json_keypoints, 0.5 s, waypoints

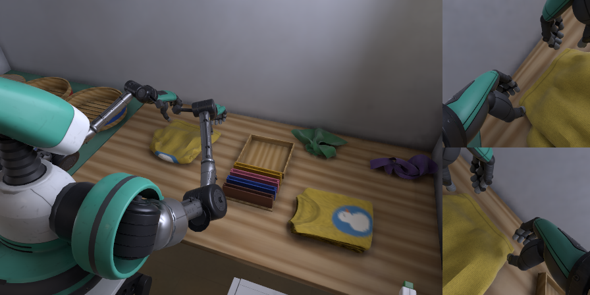R 704 -115 894, 17 -2 -99, 97 20 16, 34, tips 15 22 124, 21 71 125, 4 72 125, -12 72 122, -28 74 109. L 724 59 900, 18 -3 -98, -89 41 -17, 34, tips 15 -22 125, 21 -71 125, 4 -71 125, -12 -72 122, -28 -74 109. Base. Camera -257 -536 1680, 71 29 -65, 35 -94 -3
{"right": {"points": [683.6, -113.0, 1012.3, 678.1, -120.7, 889.7, 730.2, -109.7, 898.5], "thumb": [15.0, 22.3, 124.0], "index": [21.0, 70.8, 125.3], "middle": [4.4, 71.5, 125.4], "ring": [-12.4, 71.7, 121.7], "little": [-27.6, 73.8, 109.4]}, "left": {"points": [702.3, 62.5, 1017.8, 699.7, 70.6, 895.1, 748.2, 48.1, 904.5], "thumb": [14.9, -21.8, 124.8], "index": [20.7, -71.0, 125.3], "middle": [3.8, -71.3, 124.9], "ring": [-12.4, -72.2, 121.8], "little": [-27.9, -73.9, 109.1]}, "base": [0.0, 0.0, 0.000]}

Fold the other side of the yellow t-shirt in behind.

{"right": {"points": [715.9, -113.7, 993.4, 697.1, -120.1, 872.1, 749.8, -109.2, 875.3], "thumb": [15.2, 22.4, 123.8], "index": [21.0, 71.0, 125.0], "middle": [4.4, 71.4, 125.9], "ring": [-12.5, 72.4, 121.7], "little": [-27.6, 73.6, 109.4]}, "left": {"points": [732.2, 60.3, 998.3, 719.8, 69.2, 876.3, 768.7, 46.7, 881.7], "thumb": [14.8, -21.9, 124.8], "index": [21.3, -70.3, 125.5], "middle": [3.8, -71.2, 124.9], "ring": [-12.4, -72.2, 121.9], "little": [-27.9, -73.8, 109.1]}, "base": [0.1, 0.0, 0.000]}
